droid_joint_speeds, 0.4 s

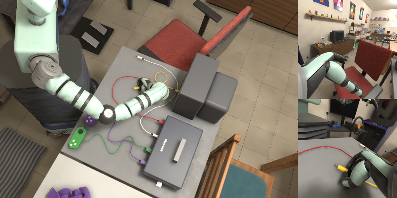R joints 64 51 -54 69 151 -106 -22, 488 -203 2, -48 1 -88, 2 100 0, 8, tips 14 24 90, 15 54 91, 6 37 61. L joints 7 85 18 134 80 -60 113, 480 280 235, 36 -67 -65, -89 -45 -3, 81, tips 13 10 103, 18 -89 104, 3 -89 105. Torso joints 185. Base. Camera 398 -811 1305, 10 38 -92, 99 -13 5

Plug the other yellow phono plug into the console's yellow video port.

[-0.02, 0.00, 0.00, 0.01, -0.02, 0.02, -0.02, 0.91, 0.000, 0.000, 0.000, 0.001, -0.005, 0.002, -0.001, 0.000, 0.002, 0.00, 0.00, 0.00, 0.00, 0.00, 0.00, 0.00, 0.00, 0.000, 0.000, 0.000, 0.000, 0.000, 0.000, 0.000, 0.000, 0.000, 0.000, 0.000, 0.000, 0.000]
